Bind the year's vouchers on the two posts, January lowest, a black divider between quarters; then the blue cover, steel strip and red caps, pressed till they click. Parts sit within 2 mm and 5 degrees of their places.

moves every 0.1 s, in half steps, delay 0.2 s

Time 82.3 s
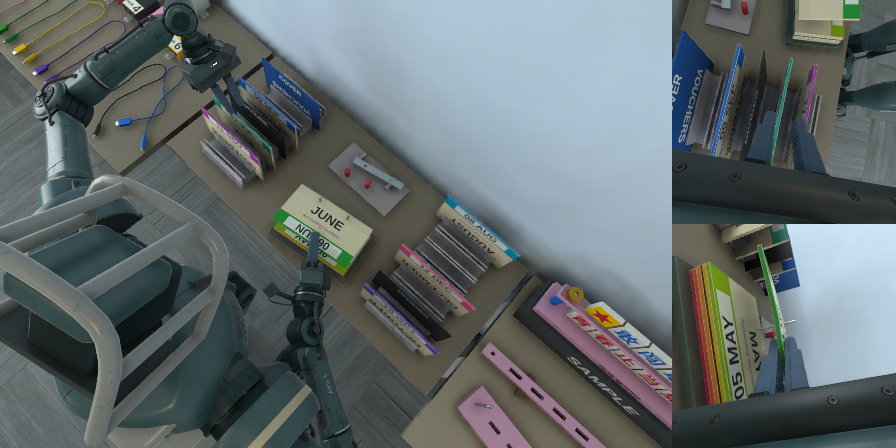C570 R497737331508510599506401510005e516740205 L453716398536586465430500428020e372693381

R500514500
R500524500e470508490
R500532500502500501515e458512486
R500528500e463510490
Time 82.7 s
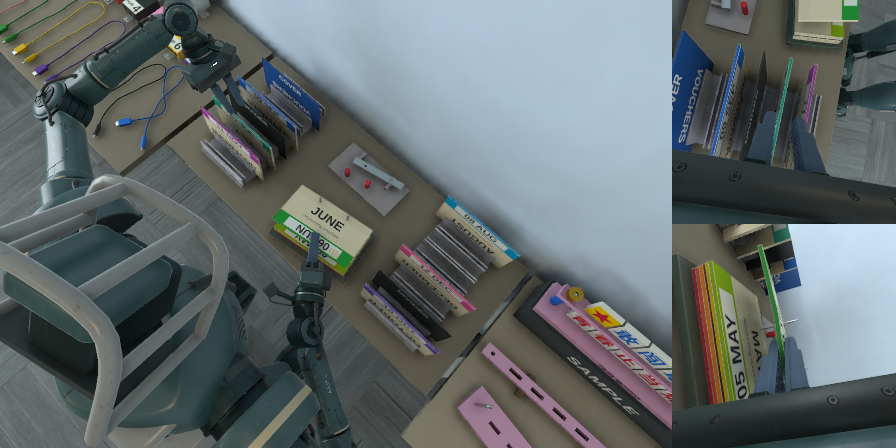C570 R497738331508510599506401510005e515741205 L453716398536586465430500428020e372693381

R501520498500500500500e479506493
Re492502497
R500502500
hold
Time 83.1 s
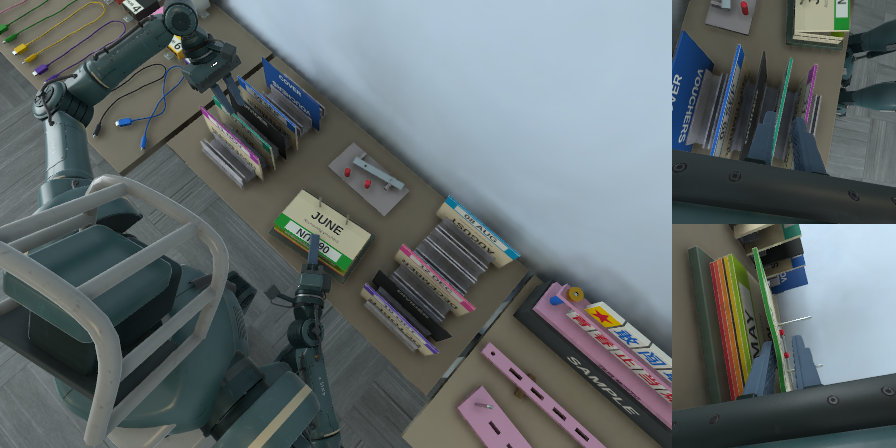C570 R497744331508509599506401509020e508742203 L453716398536586465430500428020e372693381

hold
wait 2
R493500489500498500500
R484500478500496500500
R474500464500492500500
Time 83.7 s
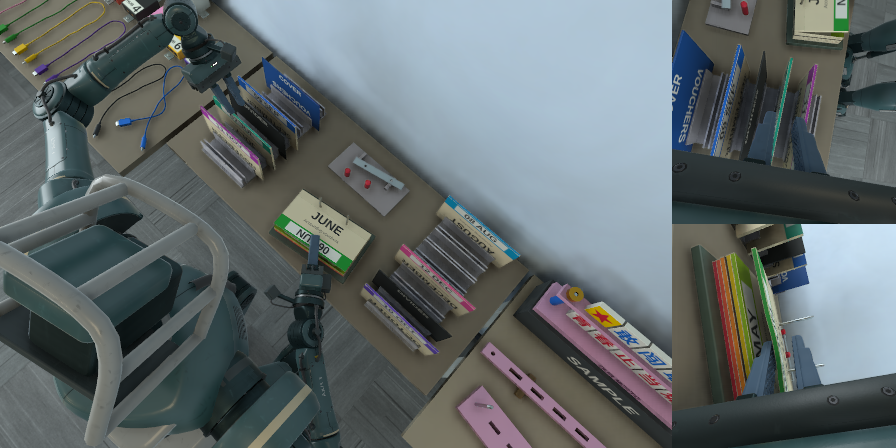C570 R497744331508510599506401509020e508743203 L453716398536586465430500428020e372693381

R471500461500492500500
R476498471497494501500
R485492489495498503500
R492478504489502509500
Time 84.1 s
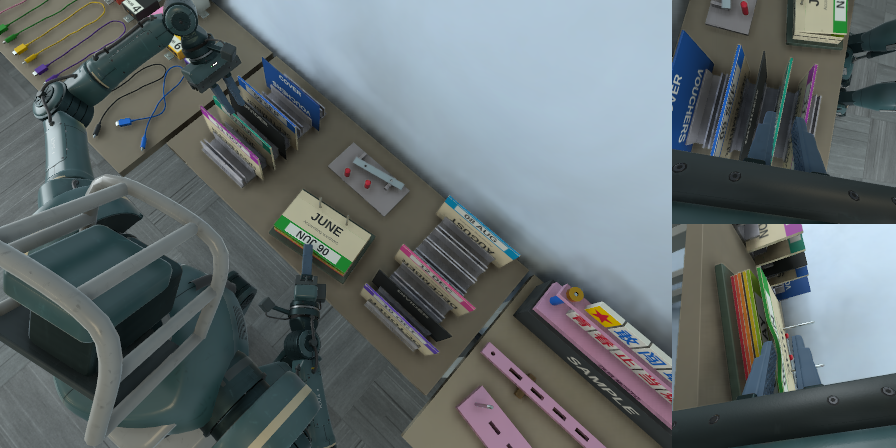C570 R492744324503510599506401510020e506740196 L453716398536586465430500428020e372693381

R498468512482504517500
R504464520474504521500e579494567
R509462528469504523500
R519458538469504523500
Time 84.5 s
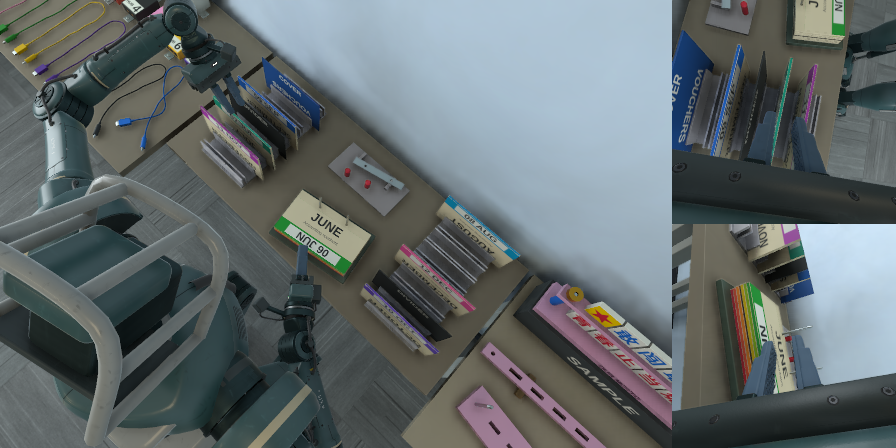C570 R490740324503518598513402518020e513739199 L453716398536586465430500428020e372693381

R525456544469504523500
R535452539469504523500
R548452527469504523500
R566458503468504525500
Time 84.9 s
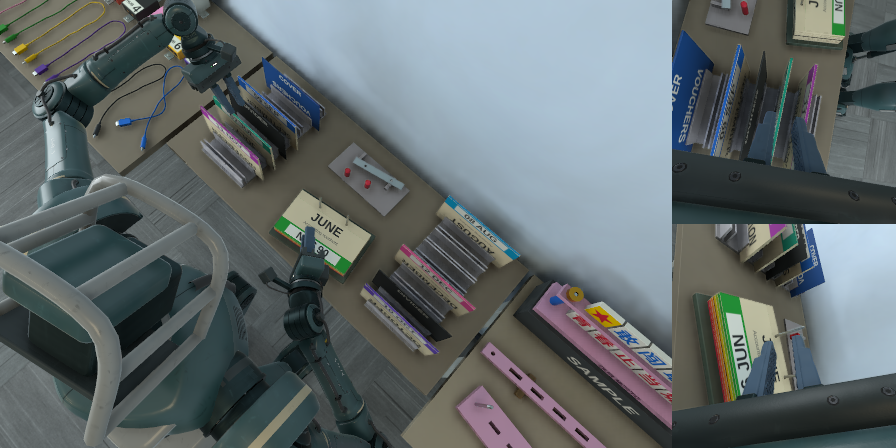C570 R494731332501540592530413538020e527738221 L453716398536586465430500428020e372693381

R582470481468504525500e565440507
R585484459471504524500e556440472
R582490445471506524500e545446454
R575492434469506523500
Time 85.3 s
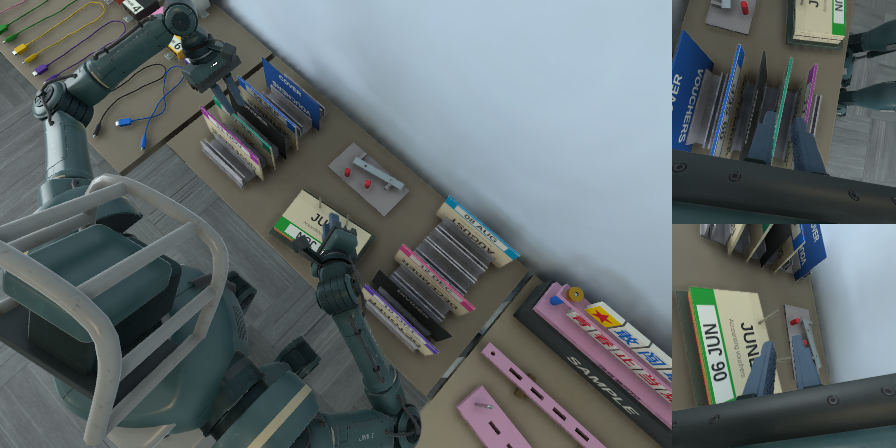C570 R508723333494560580545430556020e540729232 L453716398536586465430500428020e372693381

R571494427469504523500
R568494424471504524500
R568492422468504525500
R568492422468504525500
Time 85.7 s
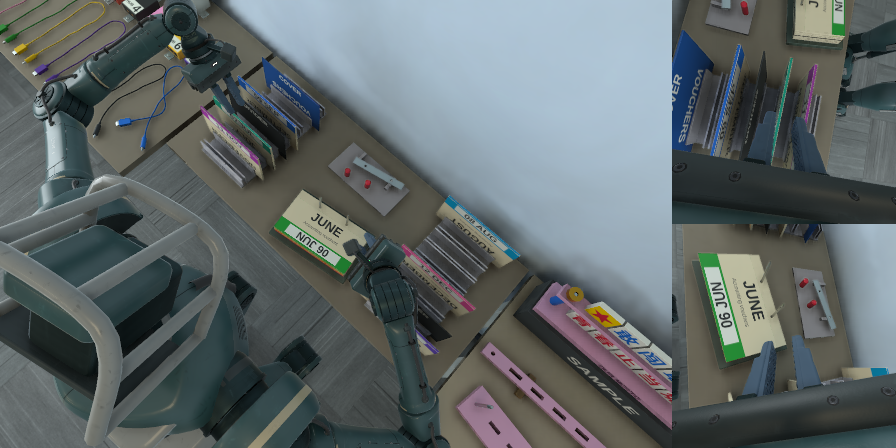C570 R525721320486575565557453567020e548717221 L453716398536586465430500428020e372693381

R568492424469504523500
R562492428471504522500
R556492434474504521500
R540494450480504516500
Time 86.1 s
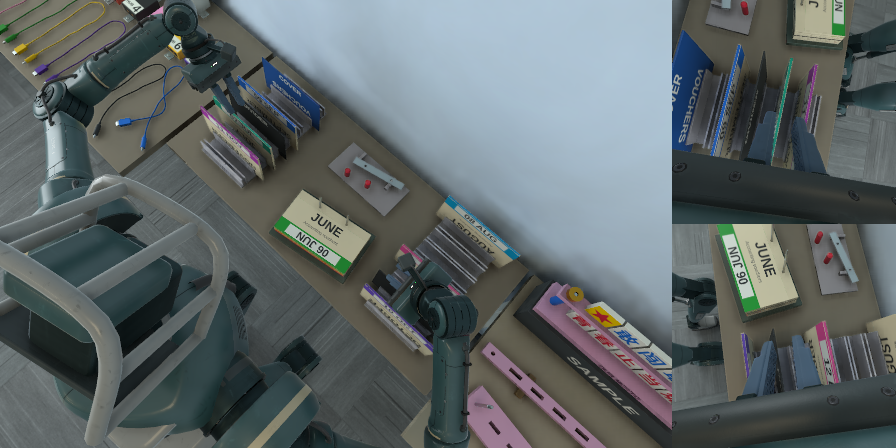C570 R540719303473584547566481573020e551708211 L453716398536586465430500428020e372693381

R523494468486502510500
R511496485492500504500
hold
hold
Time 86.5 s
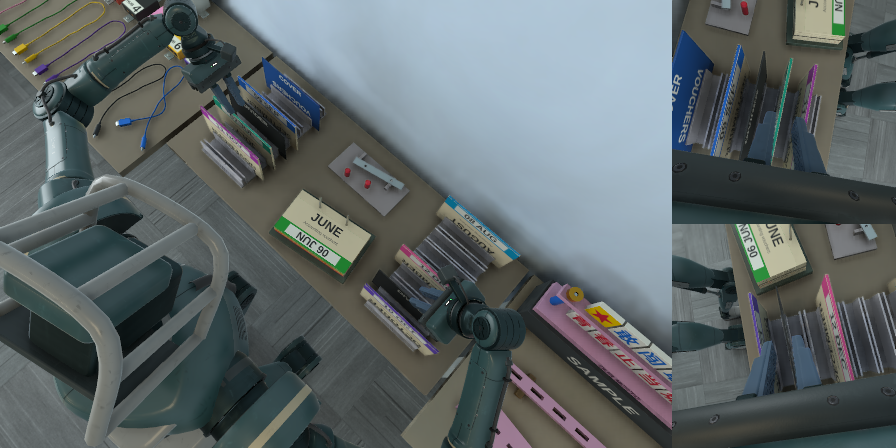C570 R550717292463586534569500573020e552703208 L453716398536586465430500428020e372693381

hold
hold
R499512502
R499526502
R500546500
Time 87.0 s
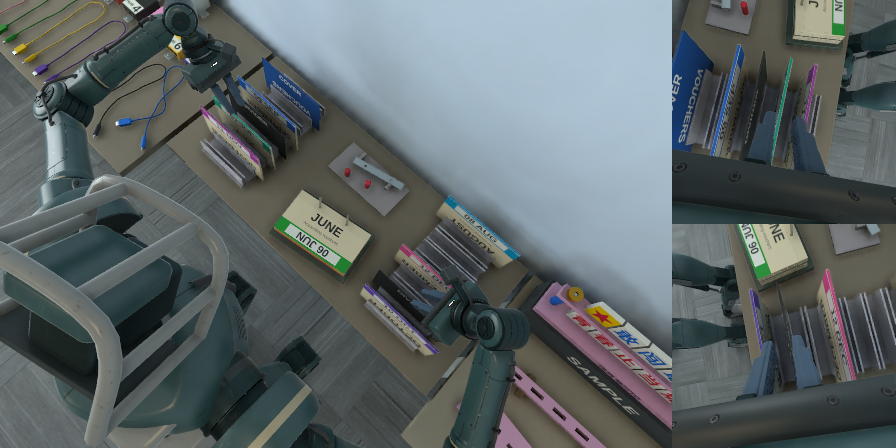C570 R550717291463587533569501573020e552703208 L453716398536586465430500428020e372693381

R500562500
R500568500
R502568501
R502552501
